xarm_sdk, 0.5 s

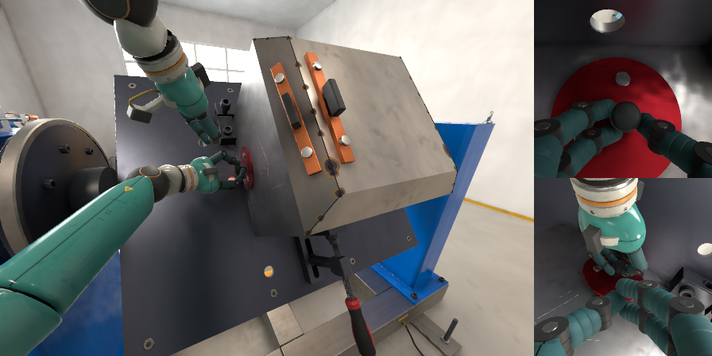R 587 119 1018, 71 -10 -70, 57 67 48, 0, tips 0 -6 144, 12 2 146, -12 3 146. L 699 83 909, 79 -60 -11, 37 32 87, 12, tips 0 19 145, 12 -14 147, -12 -7 146. Base. Head 0 20. Camera 201 0 1064, 94 0 -34, 0 -100 0
right.set_servo_cartesian([586.6, 119.0, 1018.5, 145.3, 32.2, 119.3])
right.set_gripper_position(0)
right.move_thumb(0.0, -6.4, 144.4)
right.move_index(11.5, 2.2, 146.1)
right.move_middle(-11.5, 3.0, 146.5)
left.set_servo_cartesian([699.1, 83.5, 909.5, 97.5, 28.4, 56.3])
left.set_gripper_position(83)
left.move_thumb(0.0, 18.6, 144.6)
left.move_index(11.5, -14.4, 146.7)
left.move_middle(-11.5, -7.3, 145.7)
base.move(0.0, 0.0, 0.0)
head.move(-0.1, 19.9)

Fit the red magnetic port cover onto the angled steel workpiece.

right.set_servo_cartesian([586.4, 118.9, 1018.5, 145.3, 32.2, 119.3])
right.set_gripper_position(3)
right.move_thumb(0.0, -6.1, 144.2)
right.move_index(11.5, 1.4, 145.1)
right.move_middle(-11.5, 1.4, 145.1)
left.set_servo_cartesian([700.2, 79.0, 909.9, 97.2, 28.6, 57.2])
left.set_gripper_position(0)
left.move_thumb(0.0, -4.0, 134.1)
left.move_index(11.5, 7.3, 137.2)
left.move_middle(-11.5, 8.0, 138.1)
base.move(0.0, -0.1, 0.0)
